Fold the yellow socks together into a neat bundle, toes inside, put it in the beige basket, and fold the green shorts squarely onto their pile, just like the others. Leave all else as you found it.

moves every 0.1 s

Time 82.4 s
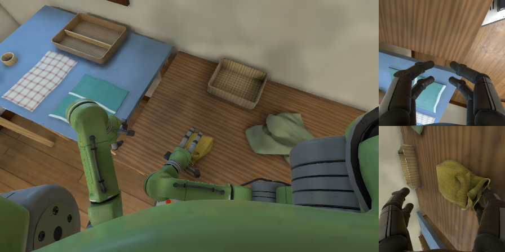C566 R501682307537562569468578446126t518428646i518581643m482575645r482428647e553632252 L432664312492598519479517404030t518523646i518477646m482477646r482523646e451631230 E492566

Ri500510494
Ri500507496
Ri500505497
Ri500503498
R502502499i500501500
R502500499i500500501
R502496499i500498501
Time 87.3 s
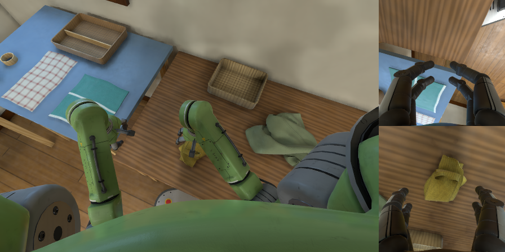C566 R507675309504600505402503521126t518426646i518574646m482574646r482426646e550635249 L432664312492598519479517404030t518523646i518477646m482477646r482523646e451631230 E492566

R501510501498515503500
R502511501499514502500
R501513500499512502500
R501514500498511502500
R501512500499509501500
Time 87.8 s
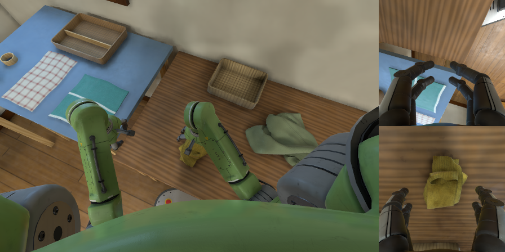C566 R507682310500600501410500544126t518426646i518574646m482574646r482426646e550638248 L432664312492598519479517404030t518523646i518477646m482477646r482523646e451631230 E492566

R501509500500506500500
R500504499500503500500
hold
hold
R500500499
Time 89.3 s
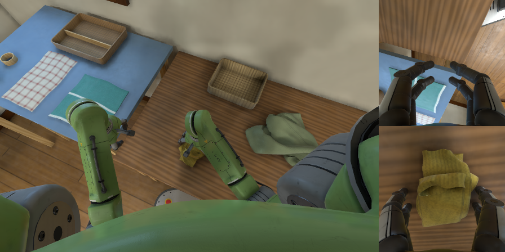C566 R507697311500600500413500550126t518426646i518574646m482574646r482426646e550642248 L432665312492598519479517404030t518523646i518477646m482477646r482523646e451631230 E492566

hold
hold
Rt500506500i500493500m500494500r500506500
Rt500512500i500488500m500488500r500512500
Rt500512500i500487500m500488500r500512500
Rt500510500i500488500m500489500r500511500
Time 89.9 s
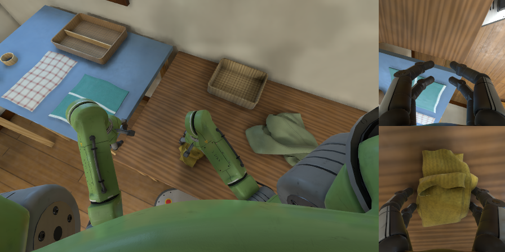C566 R507697311500600500413500550107t518438647i518562646m482562647r482438647e551642247 L432665312492598519479517404030t518523646i518477646m482477646r482523646e451631230 E492566

Rt500506500i500488500m500488500r500512500
Rt500505500i500488500m500488500r500512500
Rt500505500i500488500m500488500r500512500
Rt500506500i500488500m500488500r500512500
Rt500508500i500495500m500495500r500505500
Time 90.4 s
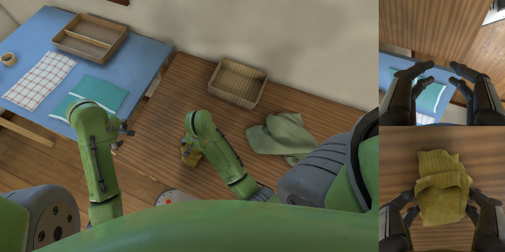C566 R507697311500600500413500550081t518447647i518545646m482545647r482454647e551642247 L432665312492598519479517404030t518523646i518477646m482477646r482523646e451631230 E492566

Rt500509500i500495500m500495500r500505500
Rt500509500i500497500m500497500r500504500
Rt500502500i500491500m500492500r500508500
Rt500513499i500474496m500474496r500526496
Rt500526495i500458488m500459488r500541488
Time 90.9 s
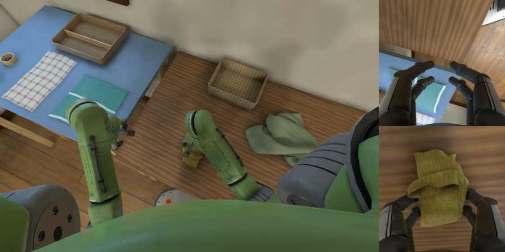C566 R507697311500600500413500550062t518457647i518535646m482535646r482464646e551642247 L432665312492598519479517404030t518523646i518477646m482477646r482523646e451631230 E492566

Rt500522496i500469491m500469491r500531491
Ri500486497m500486497r500514497
Rt500500502i500504505m500503505r500497505
Rt500493503i500512507m500510506r500491506
Rt500495503i500509505m500508504r500493504
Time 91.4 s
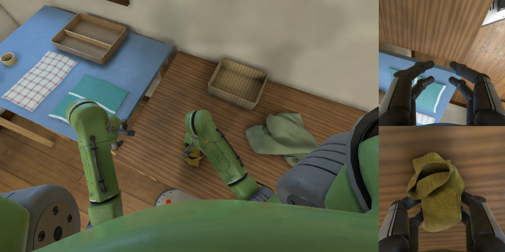C566 R507697311500600500413500550027t518473646i518516645m482516645r482482645e551642247 L432665312492598519479517404030t518523646i518477646m482477646r482523646e451631230 E492566

Ri500505502m500504502r500496502
hold
Rt500501500
hold
R500499499
R500496500
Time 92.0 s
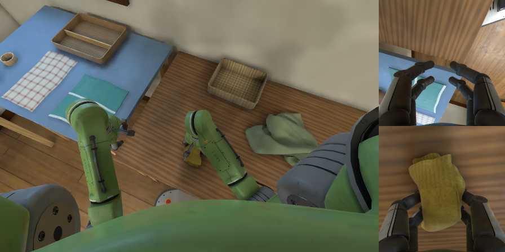C566 R507697311500600500413500550030t518472647i518519646m482518646r482480646e551642247 L432665312492598519479517404030t518523646i518477646m482477646r482523646e451631230 E492566

R500492500
R501489500
R501487500
R501486501
R501486500
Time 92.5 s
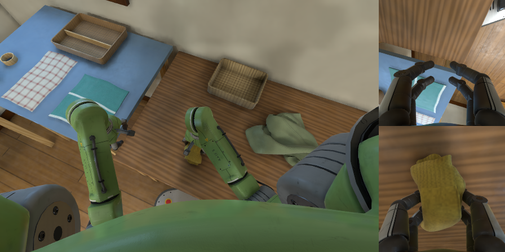C566 R507692311500600500413500549030t518472647i518519646m482518646r482480646e550641248 L432665312492598519479517404030t518523646i518477646m482477646r482523646e451631230 E492566

R501486500
R500488500
R500491501
R501494500
hold
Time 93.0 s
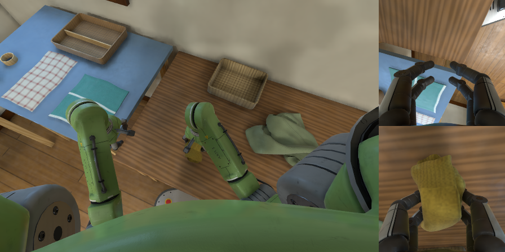C566 R507685311500600500413500550030t518472647i518519646m482518646r482480646e549640249 L432665312492598519479517404030t518523646i518477646m482477646r482523646e451631230 E492566

hold
R500500500
hold
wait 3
R502497502500498500500
R505494505500496500500
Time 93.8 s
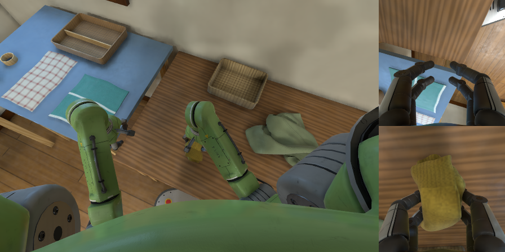C566 R508685312500600500412500548030t518472647i518519646m482518646r482480646e549640249 L432665312492598519479517404030t518523646i518477646m482477646r482523646e451631230 E492566

R507491509500494500500
R508489512500492500500
R510486517500490500500e494491509 Le500501500
R513484519500488500500
R514483521500487500500
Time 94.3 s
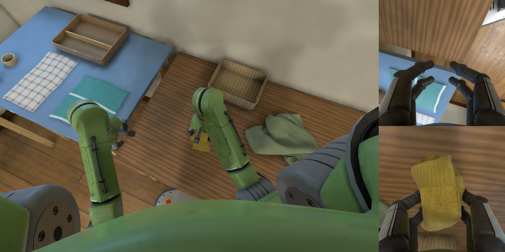C566 R513679321499600500405500531030t518472647i518519646m482518646r482480646e547637253 L432666312492598519479517404030t518523646i518477646m482477646r482523646e451633230 E492566

R515485522500486500500
R515489523500486500500
R515492523501485499500
R515494522501485499500
R514495521501486500500r500501500
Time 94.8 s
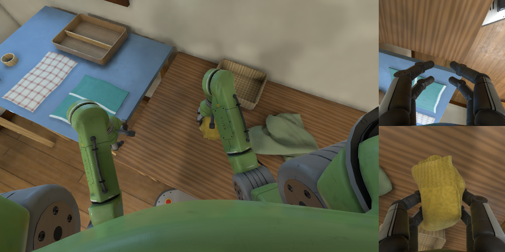C566 R521674333500600500400500505030t518472647i518519646m482518646r482480646e544633262 L432666312492598519479517404030t518523646i518477646m482477646r482523646e451632230 E492566

R514496521500486500500
R514496520500485500500
R514496520501485500500i500499500
R514496520501485500500
R514497519500486499500
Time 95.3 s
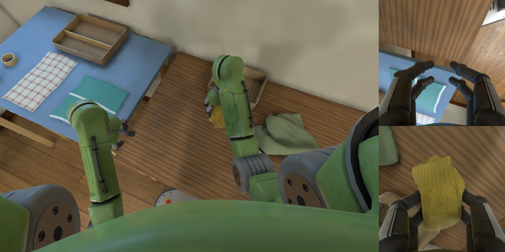C566 R529673344499600499403499477030t518472647i518519646m482518646r482481646e543630271 L432666312492598519479517404030t518523646i518477646m482477646r482523646e451632230 E492566

R514497520501486499500
R514497520501486500500
R514497520501485500500
R514497521501485500500
R515498521500486500500
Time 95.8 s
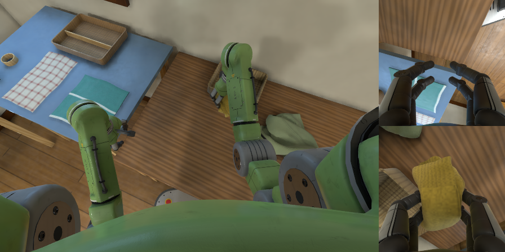C566 R536672356499600499412499452030t518472647i518518646m482518646r482481646e544627280 L432665312492598519479517404030t518523646i518477646m482477646r482523646e451632230 E492566

R515498522500486500500
R516498523501485500500
R516499524501485500500
R517499525501486500500
R519499528501486499500
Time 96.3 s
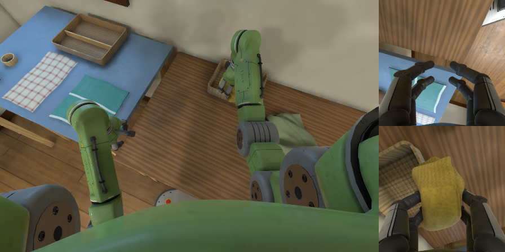C566 R545672369499600499428499430030t518472647i518518646m482518646r482481646e546622292 L432665312492598519479517404030t518523646i518477646m482477646r482523646e451632230 E492566

R521500530501486499500
R520500531501485500500
R520500530501485500500
R518500526501487500500
R515502521501488500500
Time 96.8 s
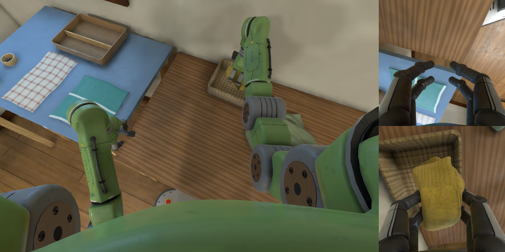C566 R555672385499600498449498414030t518472647i518518646m482518646r482481646e550614307 L432665312492598519479517404030t518523646i518477646m482477646r482523646e451632229 E492566

R510507515501491500500
R507511509502494500500
R504513505
R502513503501498499500
R501508501
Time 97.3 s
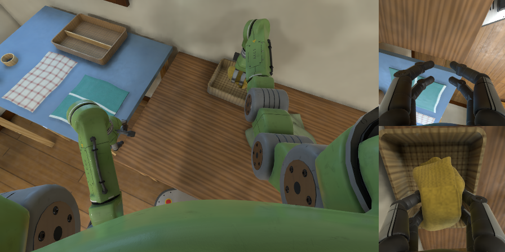C566 R558679390500600499457499410030t518472647i518518646m482518646r482481646e552612313 L432665312492598519479517404030t518523646i518477646m482477646r482523646e451632229 E492566

hold
hold
hold
hold
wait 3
R500502500
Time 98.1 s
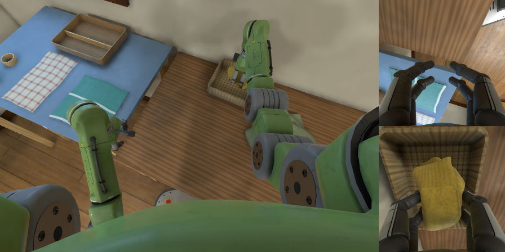C566 R558679390500600500457500410030t518472647i518518646m482518646r482481646e552613313 L432665312492598519479517404030t518523646i518477646m482477646r482523646e451632229 E492566

R501505502
R502509503
R503511504
R503514503
R502514502
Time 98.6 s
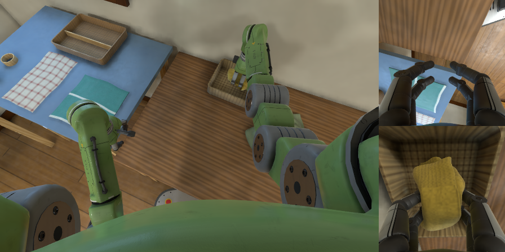C566 R560686392500600499457499410030t518472647i518518646m482519646r482481646e552612316 L432665312492598519479517404030t518523646i518477646m482477646r482523646e451632229 E492566

R501515501
R500515500
R500515499
R500514499
R500511499
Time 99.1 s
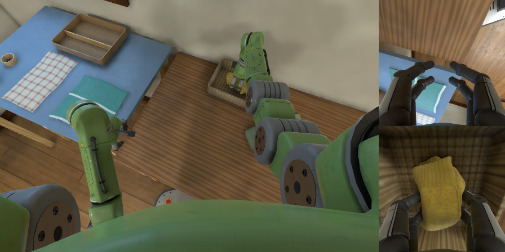C566 R560694392500600499457499410030t518472647i518518646m482519646r482481646e553611318 L432665312492598519479517404030t518523646i518477646m482477646r482523646e451632229 E492566

R500508499
R500503499
hold
hold
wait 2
Rt500497501i500504501m500504501r500496501
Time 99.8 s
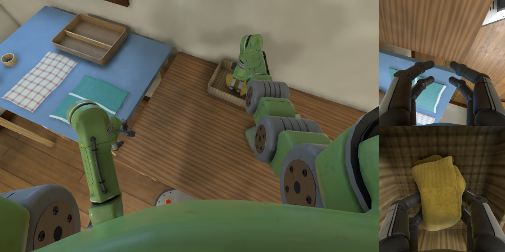C566 R560696392500600500457500410030t518472647i518518646m482518646r482481646e553611318 L432665312492598519479517404030t518523646i518477646m482477646r482523646e451632229 E492566

Rt500484502i500520503m500520503r500480503
Rt500470501i500538502m500538502r500462501
Rt500471499i500541499m500541499r500460499
Rt500478498i500536496m500536496
Ri500524495m500525494
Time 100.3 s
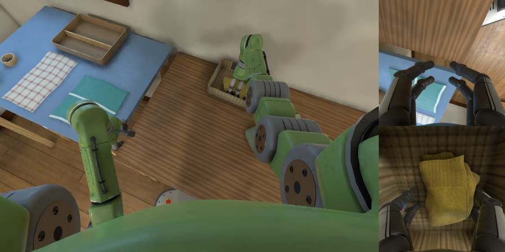C566 R560696392500600500457500410103t518440647i518560648m482560648r482440648e553611319 L432665312492598519479517404030t518523646i518477646m482477646r482523646e451632229 E492566

Ri500507499m500508498
Ri500498500m500498500
Ri500494502m500494502
Ri500496501m500495501
hold
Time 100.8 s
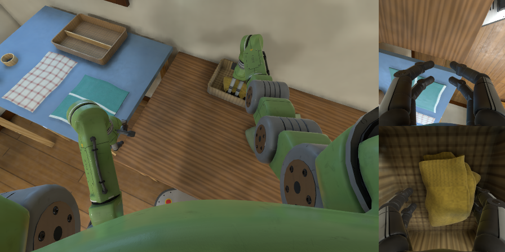C566 R560696392500600500457500410113t518435647i518565647m482565646r482436647e553611318 L432665312492598519479517404030t518523646i518477646m482477646r482523646e451632229 E492566

Rt500501500
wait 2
R499499498
hold
R499497497
R498495497
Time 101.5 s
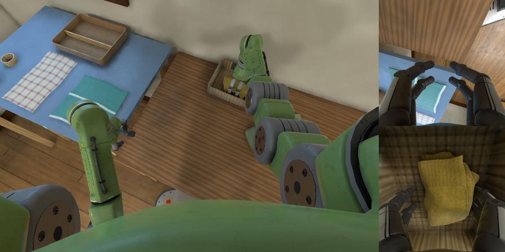C566 R560696392500600500457500410112t518436647i518565647m482564646r482436647e553612318 L432665312492598519479517404030t518523646i518477646m482477646r482523646e451632229 E492566

R498493497
R498491496
R499487497
R499485497
R500480499
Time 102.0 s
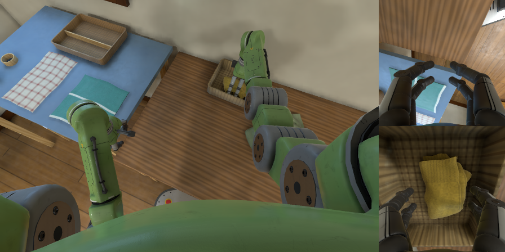C566 R559690391500600500457500410112t518436647i518565647m482564646r482436647e552614315 L432665312492598519479517404030t518523646i518477646m482477646r482523646e451632229 E492566

R500476499
R499474498
R500472498500501500500
R501470494499504501500
R503469489499507500500
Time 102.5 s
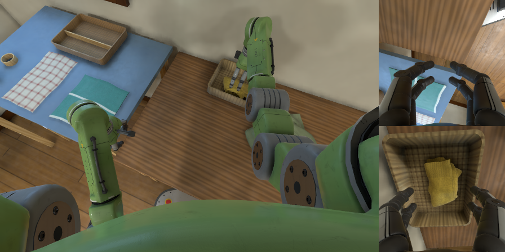C566 R559676390500600500454500411112t518436647i518564647m482564646r482436647e552612313 L432665312492598519479517404030t518523646i518477646m482477646r482523646e451632229 E492566

R505469484500508500500
R507472480500509500500
R509478476499512500500
R511484474498515500500
R512488471499517500500
